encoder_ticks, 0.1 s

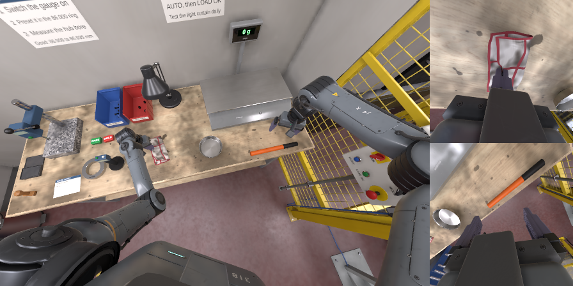R joints 96 21 -121 66 -66 16 137, 604 -215 268, 0 0 -100, 0 -100 0, 94. L joints 11 -4 49 83 2 -90 -12, 391 480 56, 11 -15 -98, 60 -77 19, 3. Torso joints 695. Base. Camera 214 15 902, 35 10 -93, 27 -96 0
3137,2292,677,2798,1300,2232,3601,94,2172,2004,2608,2994,2070,1026,1909,3,695,0,0,2048

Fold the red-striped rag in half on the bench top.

3137,2291,677,2796,1299,2233,3601,94,2155,2021,2595,2957,2073,1072,1914,0,695,0,0,2048
